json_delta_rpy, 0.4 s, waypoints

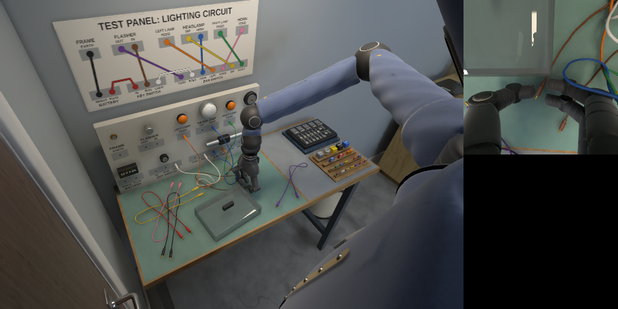R 659 -297 19, 1 0 -100, 100 -10 1, 14, tips 0 -19 159, 15 18 160, -15 18 160. Base. Camera 110 247 912, 57 -47 -68, -62 -79 3

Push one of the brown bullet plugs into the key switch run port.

{"arm": {"position": {"x": 1.2, "y": 1.6, "z": -4.0}, "rotation": {"roll": 0.6, "pitch": 3.4, "yaw": -7.5}, "grip": 0.10, "thumb": {"thumb_x": 0.0, "thumb_y": -0.8, "thumb_z": 0.2}, "index": {"index_x": 0.0, "index_y": 0.0, "index_z": 0.1}, "middle": {"middle_x": 0.0, "middle_y": 0.2, "middle_z": 0.1}}, "base": {"forward": 0.5, "left": 0.1, "turn_left": 0.0}}
